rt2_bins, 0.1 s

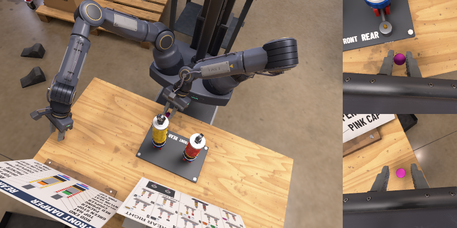R 658 -400 53, 47 -17 -87, -34 -94 0, 42. L 383 -17 67, 47 -14 -87, -28 -96 0, 23. Base. Camera 799 99 916, -45 -11 -89, -39 92 8

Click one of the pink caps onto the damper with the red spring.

0 128 128 128 128 128 128 157 136 145 132 128 128 133 227 128 128 128
